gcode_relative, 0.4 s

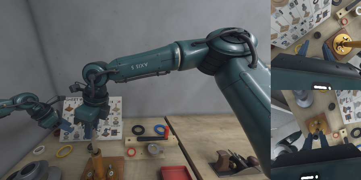R 401 43 301, 11 24 -96, 90 -43 0, 24. L 575 183 206, 21 -45 -87, -90 -44 1, 46. Base. Head -18 19. Camera 118 -28 541, 90 -28 -33, -30 -95 0

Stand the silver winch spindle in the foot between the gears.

T1 G91 G1 X2.4 Y0.4 Z-4.7 A0.0 B0.0 C0.0 S0.1
